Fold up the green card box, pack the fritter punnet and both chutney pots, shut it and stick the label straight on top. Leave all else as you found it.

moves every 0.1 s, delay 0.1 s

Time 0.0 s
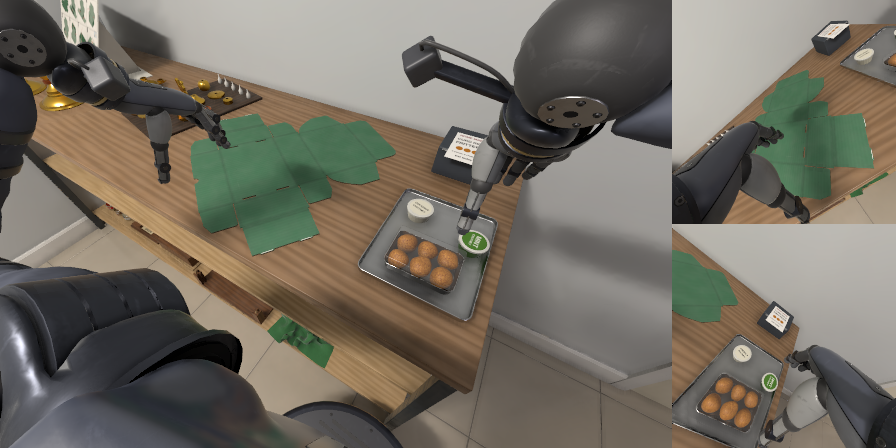C549 R543559318500600500555500583096t515488623i521606624m504606625r487607622l472604602e600517258 L438564347500600500445500417096t515512623i521394624m504394625r487393622l472396602e376569292 E533549

hold
R500498500 L500498500
R500492500e500492500 L500492500e500492500
R500484500e500483500 L500484500e500483500
R500477499e500478500 L500477499e500478501
R500474499e500477499 L500474499e501477503
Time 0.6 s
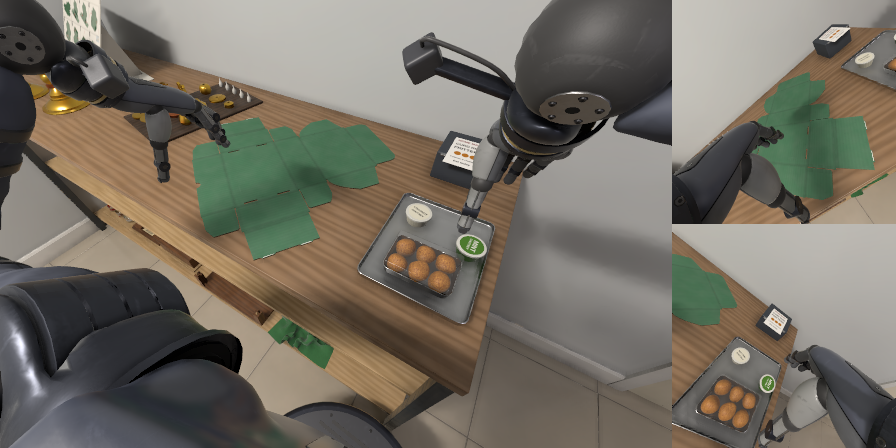C549 R543558318500600500555500583096t515488623i521606624m504606625r487607622l472604602e600517258 L438564347500600500445500417096t515512623i521394624m504394625r487393622l472396602e376570293 E533549

R500475500e500477500 L500475500e500477502
R500478500e500478500 L500477500e500478500
R500479500e500479500 L500479500e500478500
R500479500e500480500 L500480500e500480500
R500480500e500480500 L500480500e500480500
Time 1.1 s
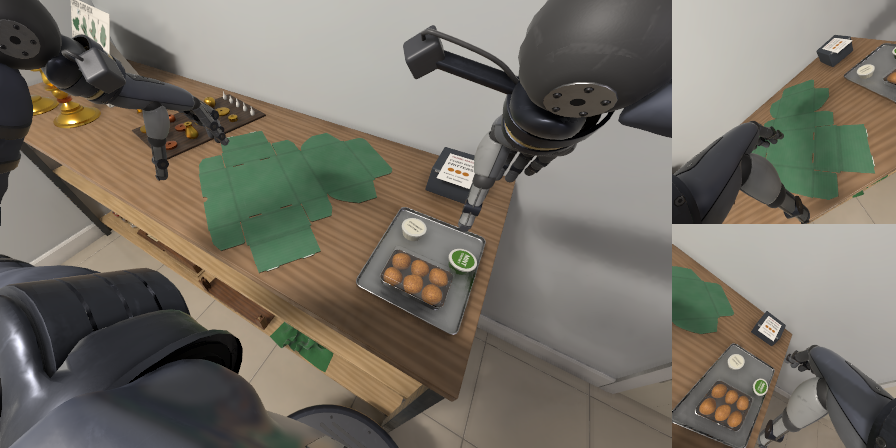C549 R543557318500600500555500584096t515488623i521606624m504606625r487607622l472604602e600517258 L438563347500600500445500417096t515512623i521394624m504394625r487393622l472396602e377570294 E533549

R500481500e500480500 L500480500e500480500
R500484500e501482500 L501484500e500482498
R500491499e501487501 L501491500e499487495
hold
R501500500
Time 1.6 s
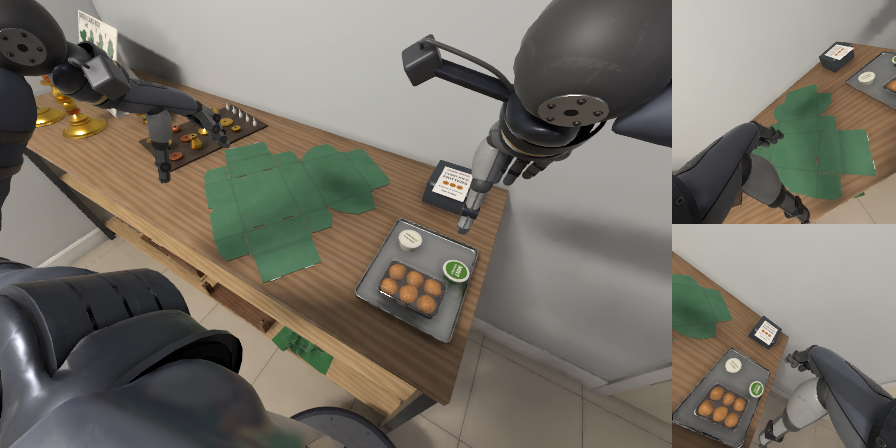C549 R543559318500600500555500583096t515488623i521606624m504606625r487607622l472604602e600517258 L438565347500600500445500416096t515512623i521394624m504394625r487393622l472396602e376570293 E533549

hold
L500499500
hold
R499500499
R497501499500500502500
R494503499499500506500
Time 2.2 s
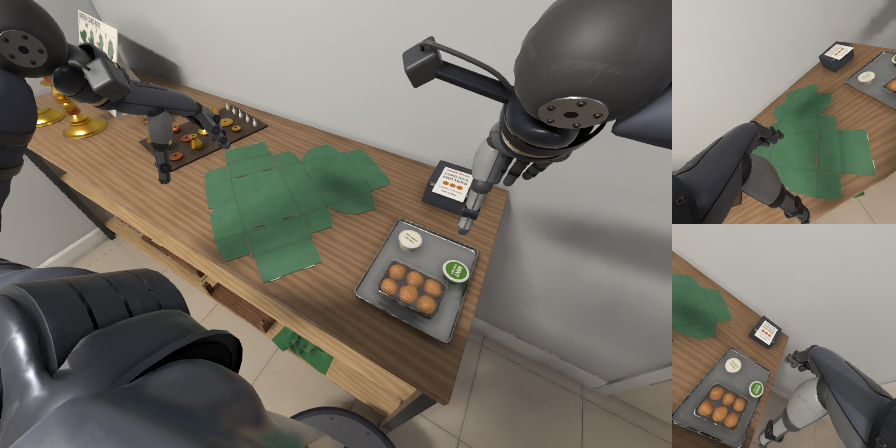C549 R543559318500600500555500583096t515488623i521606624m504606625r487607622l472604602e601517258 L438565347500600500445500417096t515512623i521394624m504394625r487393622l472396602e376569292 E533549

R490506498498501511500e504505499
R485507496497502515500e505505498
R481508494496502518500e505507498
R476507493495503522500e508511497
R472505492494505527500e509513497
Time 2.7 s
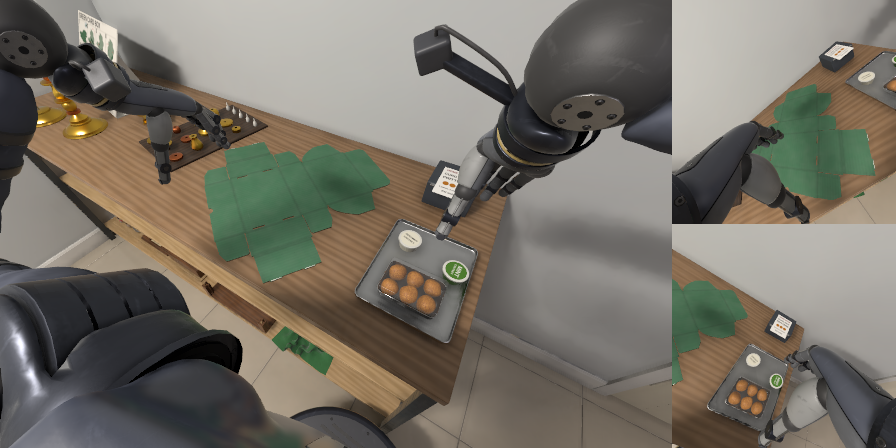C549 R535562316478598496555516582096t515488623i521606624m504606625r487607622l472604602e603520258 L438565347500600500445500417096t515512623i521394624m504394625r487393622l472396602e376569292 E533549

R469501490492507531500e510514496
R467496489490509534500e511516495
R466490488488511537500e512518494
R467482489485513541500e512520493
R469473492481515544500e513522492
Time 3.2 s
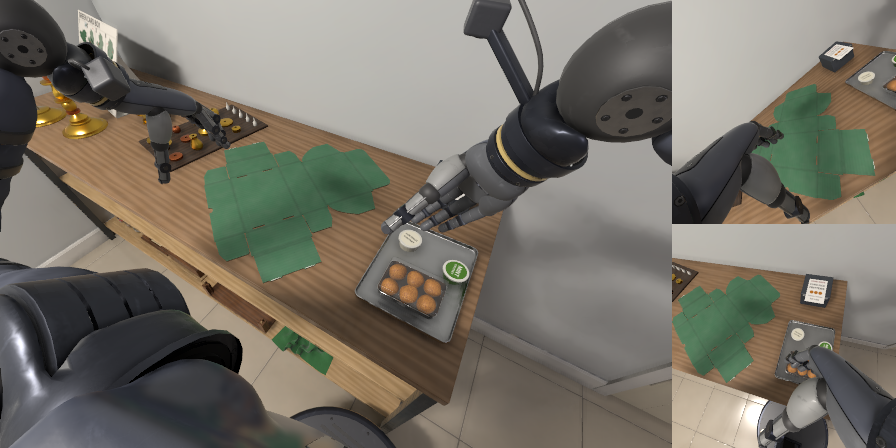C549 R516560310427568490544558568096t515488623i521606624m504606625r487607622l472604602e608527255 L438565347500600500445500417096t515512623i521394624m504394625r487393622l472396602e376569292 E533549

R475465495478517546500e512523491
R483458500474519547500e512523490
R493452506470520549500e512525489
R506450513467521551500e512527487
R520451520464521552500e512528485
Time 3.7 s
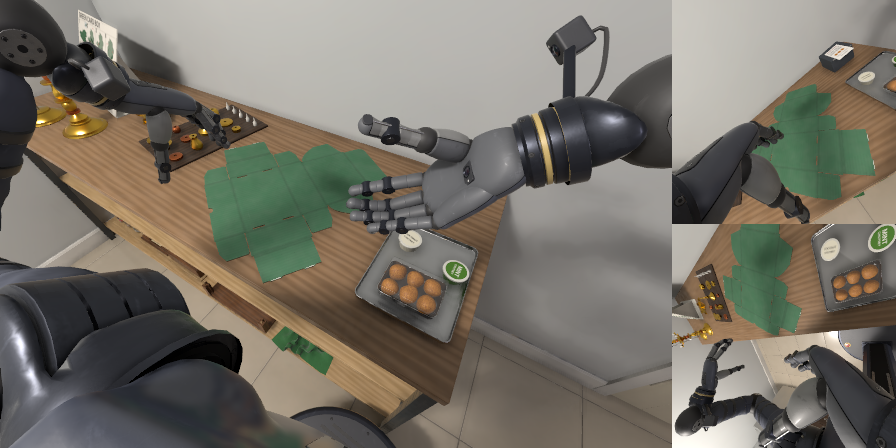C549 R504538310401487509490596525096t515488623i521606624m504606625r487607622l472604602e614539251 L438564347500600500445500417096t515512623i521394624m504394625r487393622l472396602e376569292 E533549

R534456527461520553500e512527484
R547465532460520553500e510527483
R558477535459519554500e509527481
R567489536458519554500
R572504533459519553500
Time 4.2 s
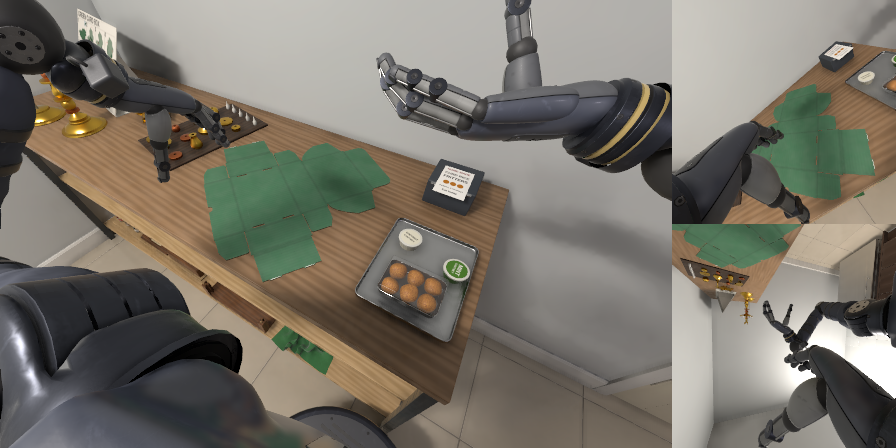C549 R525515327459442571412546486096t515488623i521606624m504606625r487607622l472604602e620552242 L438564347500600500445500417096t515512623i521394624m504394625r487393622l472396602e376569293 E533549

R574520528461519553500
R573531522463519552500 L500499500
R569539513465519549500
R564545503467520546500e506506478
R557549494469521543500e507502477
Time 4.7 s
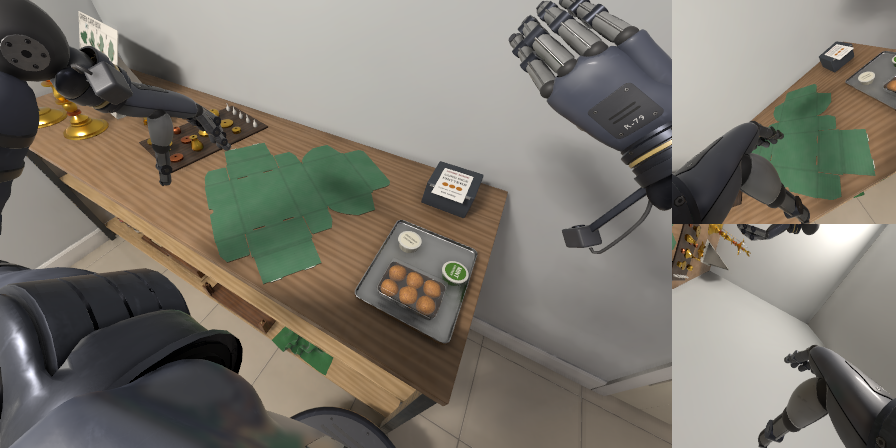C549 R566529342523502597415452521096t515488623i521606624m504606625r487607622l472604602e624563230 L438565347500600500445500417096t515512623i521394624m504394625r487393622l472396602e376570292 E533549

R550550485471522539500
R543550478473522535500
R537548472475522532500
R530545467476522529500e503497481
R524541464477522525500e503494483
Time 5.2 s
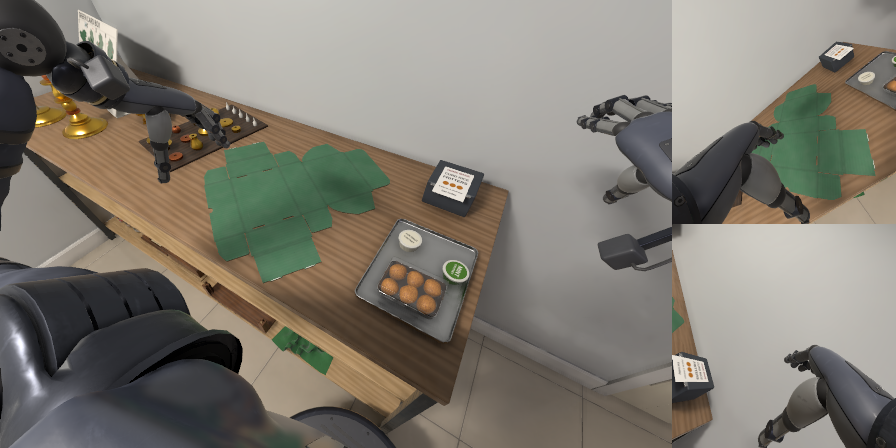C549 R593558332530569566479438575096t515488623i521606624m504606625r487607622l472604602e627563218 L438564347500600500445500417096t515512623i521394624m504394625r487393622l472396602e376569293 E533549

R519536463479521521500e503495484
R515532463481520518500
R512527463483518516500
R509523465484516513500
R506519468486514511500
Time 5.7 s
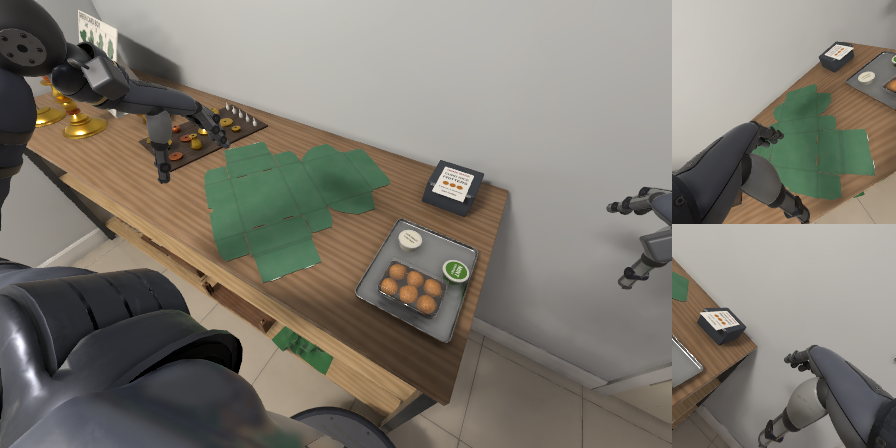C549 R602578310514596525531471591096t515488623i521606624m504606625r487607622l472604602e628561208 L438564347500600500445500417096t515512623i521394624m504394625r487393622l472396602e376569292 E533549

R504515472488512509500
R503512476490510506500
R502509481492508504500
R501506487494505503500
R501503492496503502500
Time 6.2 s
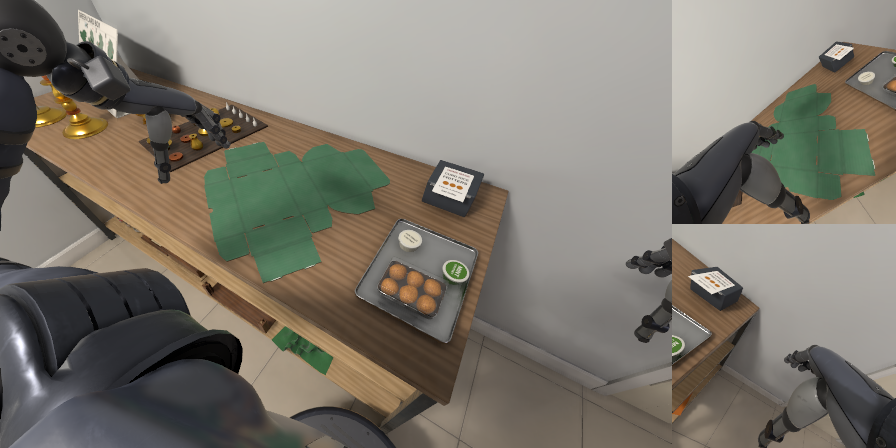C549 R604586295502600503553496585096t515488623i521606624m504606625r487607622l472604602e628560204 L438564347500600500445500417096t515512623i521394624m504394625r487393622l472396602e376569293 E533549

hold
hold
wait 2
L500501500
L500502501499499499500
L501504502e502506502
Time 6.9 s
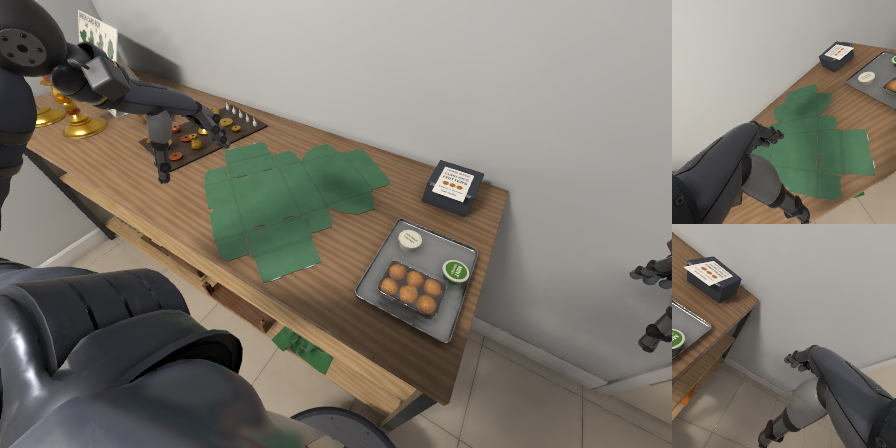C549 R604587293500600500555500584096t515488623i521606624m504606625r487607622l472604602e628560203 L438564347500600500445500417096t515512623i521394624m504394625r487393622l472396602e376569292 E533549

L501505504499498498500e503507502
L502507505498497497500e503508502
L502509506497497497500e504509503
L503510507497497496500e505511504
L505512508497497496500e506513505
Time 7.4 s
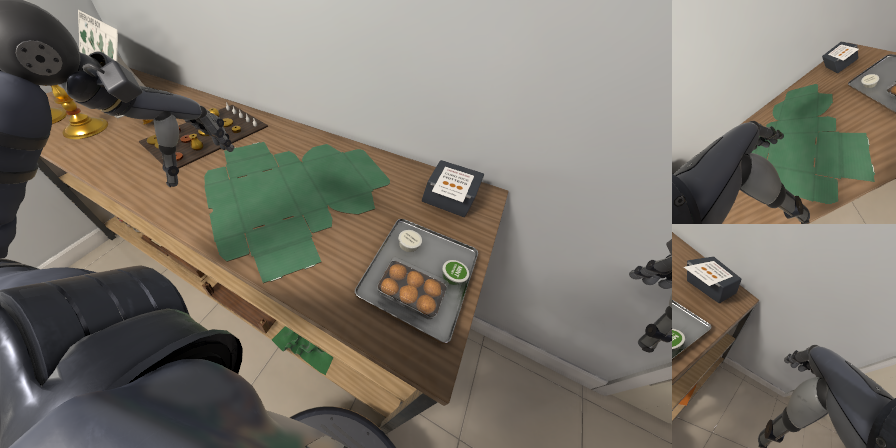C549 R604587293500600500555500584096t515488623i521606624m504606625r487607622l472604602e628560203 L439568349504600497448499414096t515512623i521394624m504394625r487393622l472396602e378573294 E533549

L506514508497497496500e508515506
L509514509496497495500e509515507
L511516510496496495500e510515508
L514517510495496495500e512517510
L517517511495497495500e514517512
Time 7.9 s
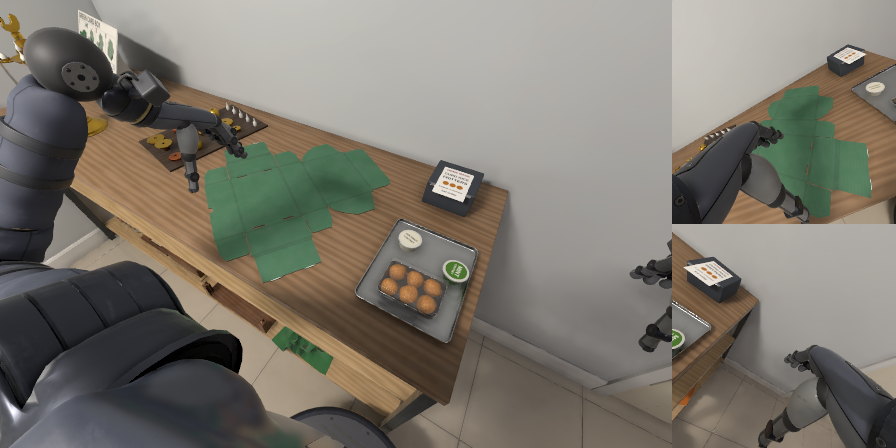C549 R604587293500600500555500584096t515488623i521606624m504606625r487607622l472604602e628560203 L443575354513599490454497411096t515512623i521394624m504394625r487393622l472396602e382580297 E533549

R500500500 L521517512496498495500e516517513
L525517511496499496500e518517515
L528516510495499496500e519515517
L531516510496500496500e521514518
L535514510497501497500e523513520
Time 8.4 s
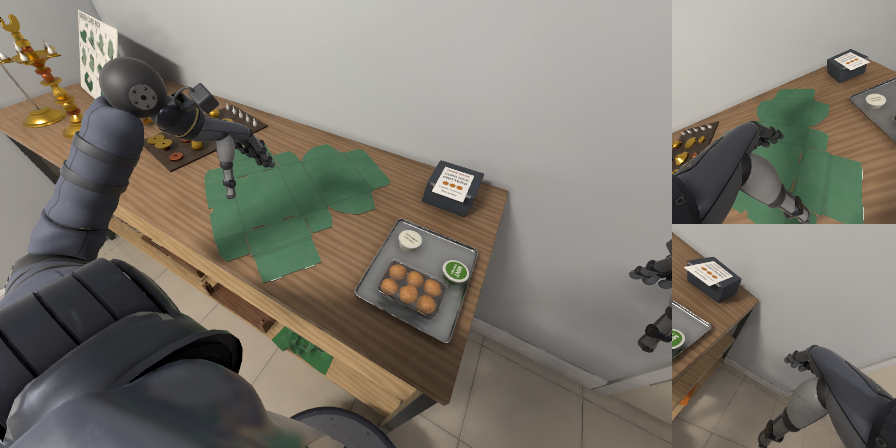C549 R604587293500600500555500584096t515488623i521606624m504606625r487607622l472604602e628560203 L456585359522596481456492410096t515512623i521394624m504394625r487393622l472396602e391589305 E533549

L538512509497501498500e525510522
L540510507497501499500e526508522
L541509506498502500500e526506522
L542506505500503501500e526503523
L543504503501503501500
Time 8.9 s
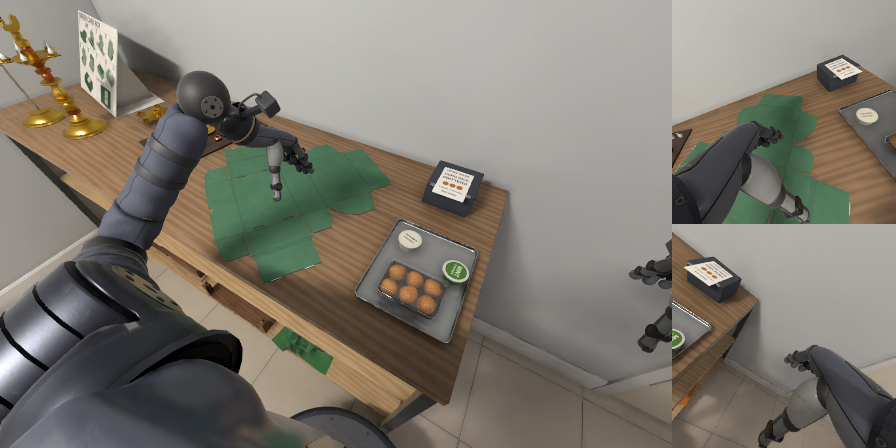C549 R604587293500600500555500584096t515488623i521606624m504606625r487607622l472604602e628560203 L476591364523594475454488412096t515512623i521394624m504394625r487393622l472396602e404594317 E533549

L542502502502503502500
L541500501502503502500e526495521
L539499500503503503500e525491521
L537498499504503504500e524489520
L534497499505503504500e522488518
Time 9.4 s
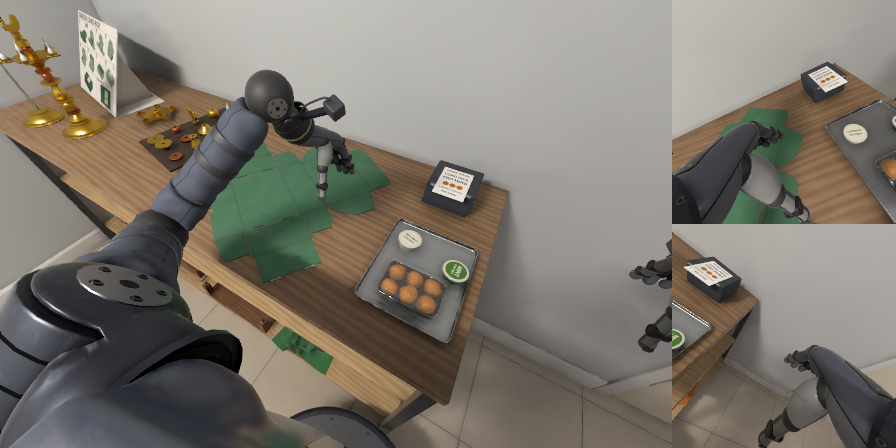C549 R604587293500600500555500584096t515488623i521606624m504606625r487607622l472604602e628560203 L499592365517596477449488415096t515512623i521394624m504394625r487393622l472396602e419591329 E533549

L531496499506502504500e521487517
L528496499506502504500e519486515
L525495499506502504500e517485514
L522495499506501504500e516485512
L519496499506501504500e514486510
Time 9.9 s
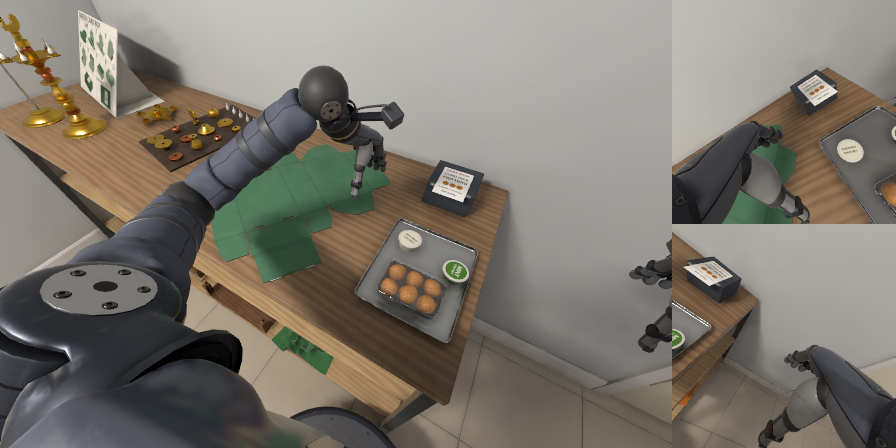C549 R604587293500600500555500584096t515488623i521606624m504606625r487607622l472604602e628560203 L515590365508599486446493416096t515512623i521394624m504394625r487393622l472396602e430584339 E533549

L516496500506501503500e512485509
L514496500506501502500e510488507
L511496500505500502500e509490506
L508497500504500502500e507490505
L505498501503500502500e505493503
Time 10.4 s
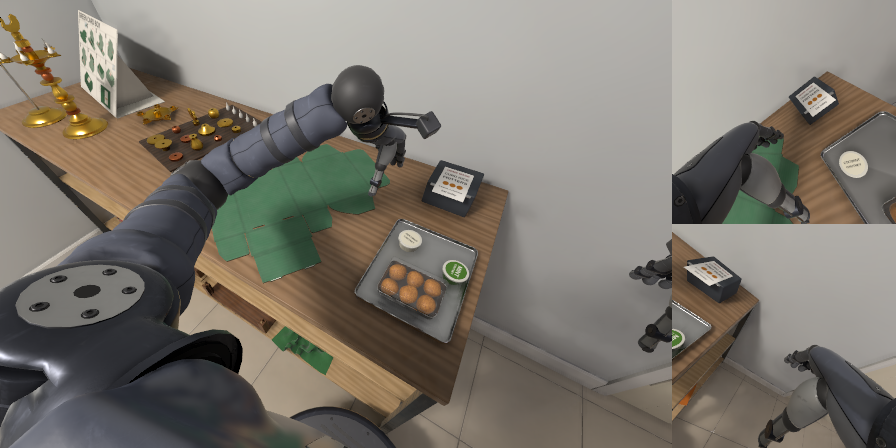C549 R604587293500600500555500584096t515488623i521606624m504606625r487607622l472604602e628560203 L523588365502600497445498416096t515512623i521394624m504394625r487393622l472396602e437577343 E533549

L504498501e504495502
L502499500501500500500
hold
hold
hold
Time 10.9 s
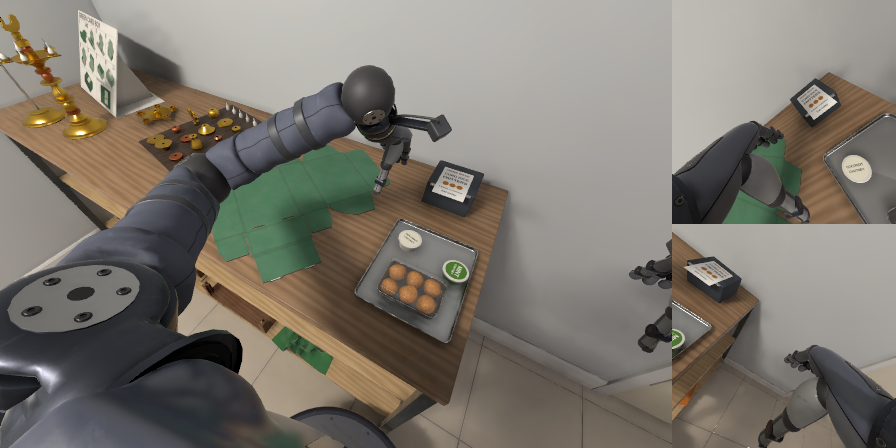C549 R604587293500600500555500584096t515488623i521606624m504606625r487607622l472604602e628560203 L525587366500600500445500416096t515512623i521394624m504394625r487393622l472396602e438574344 E533549

E488502
E463505
E429510
E399514
E381517
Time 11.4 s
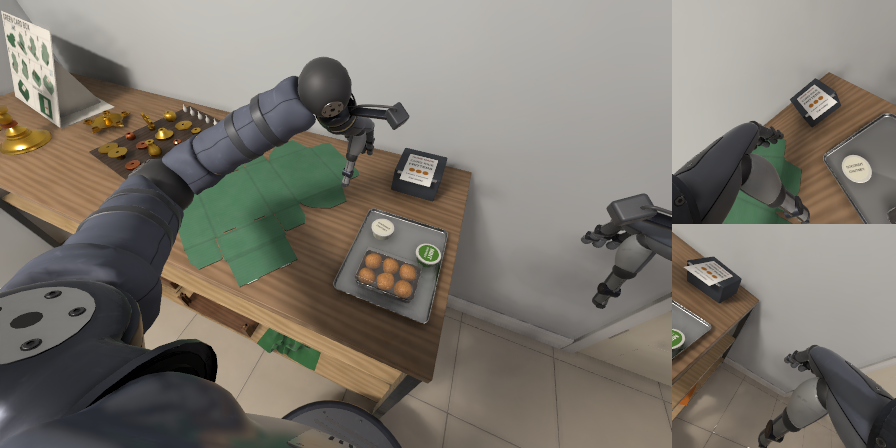C551 R591587312500600500539500592096t515488623i521606624m504606625r487607622l472604602e631560228 L500587369500600500461500408096t515512623i521394624m504394625r487393622l472396602e419574332 E523550

E380517
E397515
E429511
hold
hold
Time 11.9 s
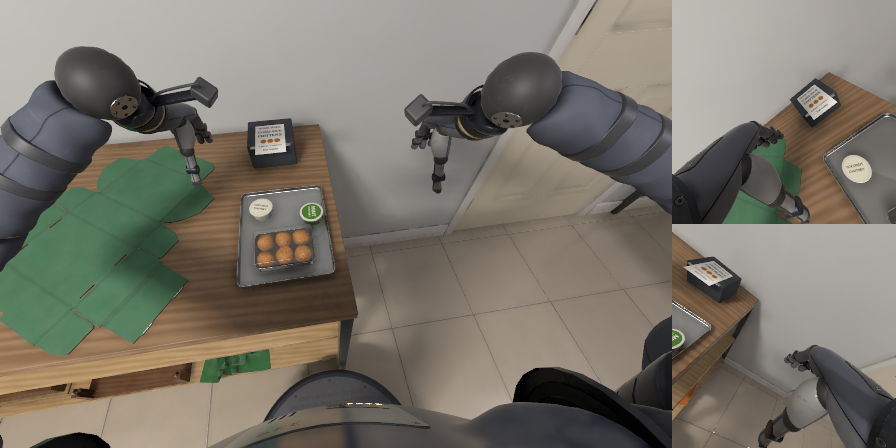C555 R536585351500600500486500599096t515488623i521606624m504606625r487607622l472604602e614558300 L429585353500600500515500401096t515512623i521394624m504394625r487393622l472396602e378573279 E492555

hold
hold
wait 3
B500500503
B500500510
B500500521
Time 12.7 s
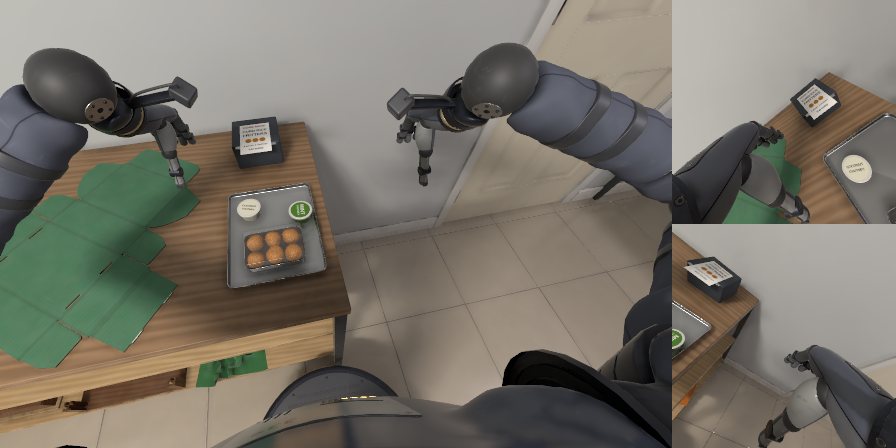C556 R532585352500600500482500598096t515488623i521606624m504606625r487607622l472604602e611558303 L425585350500600500518500402096t515512623i521394624m504394625r487393622l472396602e377573275 E490555

B500500532
R498500500 L498500499 B500500542
B500500550
B500500558
B500500565
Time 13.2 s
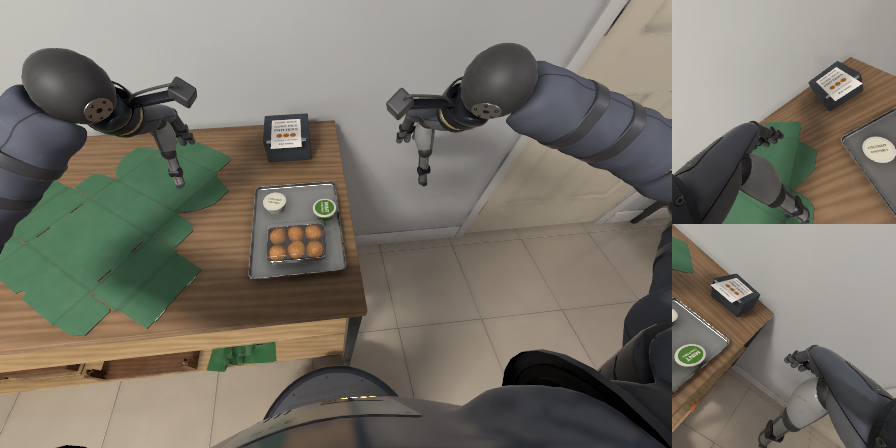C556 R532585352500600500482500598096t515488623i521606624m504606625r487607622l472604602e611558303 L425585350500600500518500402096t515512623i521394624m504394625r487393622l472396602e377573275 E490555

R499499499 L499500499 B500500570
B500500575
B500500578
R499500500 B500500580
B500500580
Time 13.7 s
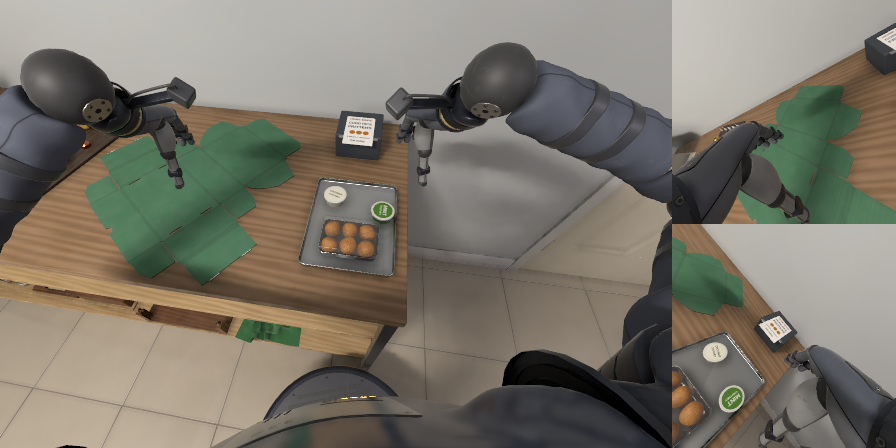C556 R532585352500600500482500598096t515488623i521606624m504606625r487607622l472604602e611558304 L424585350500600500518500402096t515512623i521394624m504394625r487393622l472396602e377573275 E490555

B500500579
B500500577
B500500573
B500500568
B500500561
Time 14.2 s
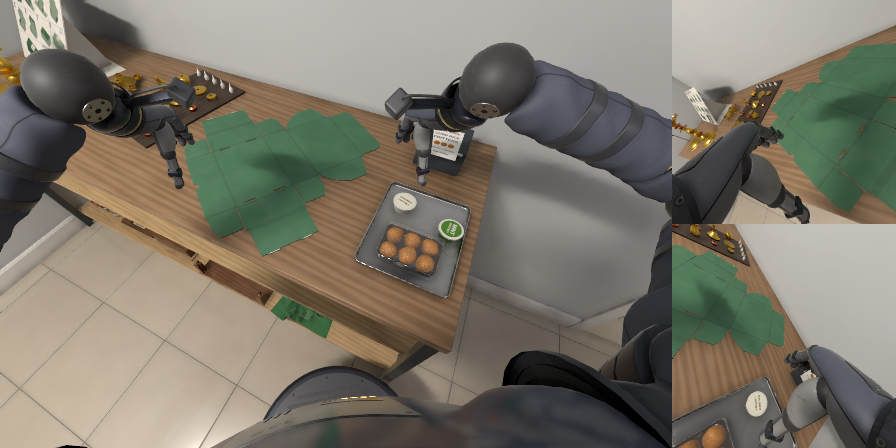C556 R532585352500600500482500598096t515488623i521606624m504606625r487607622l472604602e611558304 L424585350500600500518500402096t515512623i521394624m504394625r487393622l472396602e377573275 E490555

B500500553
R501500500 B500500545
R502500500 B500500536
L501500501 B500500526
B500500516
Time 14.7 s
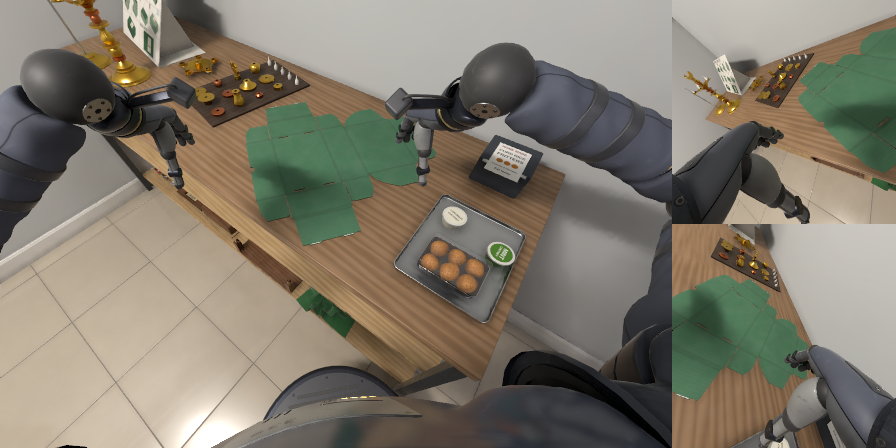C556 R532585352500600500482500598096t515488623i521606624m504606625r487607622l472604602e611558304 L424585350500600500518500402096t515512623i521394624m504394625r487393622l472396602e377573275 E490555

R502500499 L502499501
B500500502
B500500501
B500500503
B500500505
